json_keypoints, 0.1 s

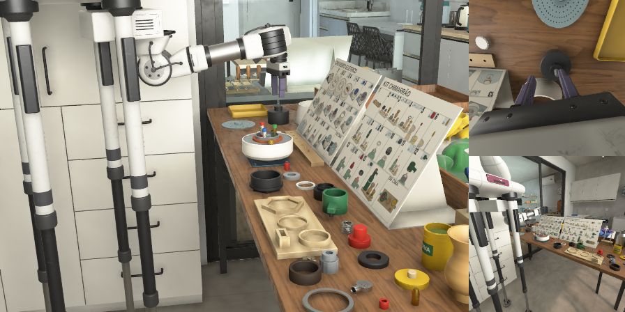R 773 183 122, -1 -1 -100, 3 100 -1, 45. Base. Camera -273 -1662 527, 40 87 -29, 90 -43 -3
{"arm": {"points": [774.5, 183.7, 242.1, 771.6, 150.4, 122.3, 773.9, 215.7, 122.0]}, "base": [0.0, 0.0, 0.000]}

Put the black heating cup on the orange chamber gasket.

{"arm": {"points": [786.2, 200.4, 234.1, 786.5, 168.1, 114.1, 784.7, 233.3, 114.2]}, "base": [-0.2, 0.0, 0.000]}
